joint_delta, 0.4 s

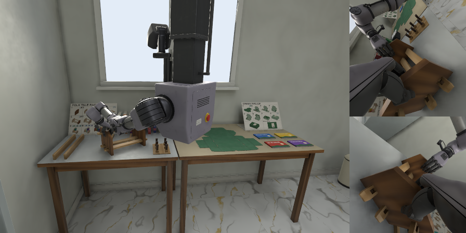R joints 29 13 95 45 -89 -83, 618 -267 902, 50 -9 -86, 13 99 -3, 12, tips 15 31 124, 22 59 126, 5 57 126, -11 55 122, -30 54 109. L joints 59 -17 44 28 -89 -104, 677 -12 912, 38 -10 -92, 39 92 6, 12, tips 15 -29 125, 21 -56 125, 5 -55 125, -11 -53 121, -29 -53 109. Torso joints 419. Base. Camera -451 766 1438, 54 -79 -28, -82 -57 2

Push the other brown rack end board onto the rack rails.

R501501498501500499501t500499500i500501500m500501500r500501500l500501500 L502500495501502499501t500501500i500499500m500499500r500499500l500499500 B500500500
